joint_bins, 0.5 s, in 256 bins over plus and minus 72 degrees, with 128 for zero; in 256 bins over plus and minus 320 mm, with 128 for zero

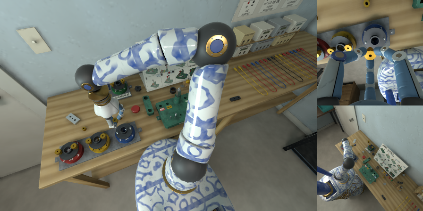R joints 41 34 96 121 -38 68 -155, 343 196 161, 2 -1 -100, -67 -74 -1, 18, tips 0 -16 146, 15 8 147, -15 9 146. Torso joints 522. Base. Head -22 55. Camera 7 124 676, 53 -21 -82, -37 -93 0

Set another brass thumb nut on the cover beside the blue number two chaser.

112 133 112 136 116 116 127 6 128 128 128 128 128 128 128 128 128 128 128 128 128 128 128
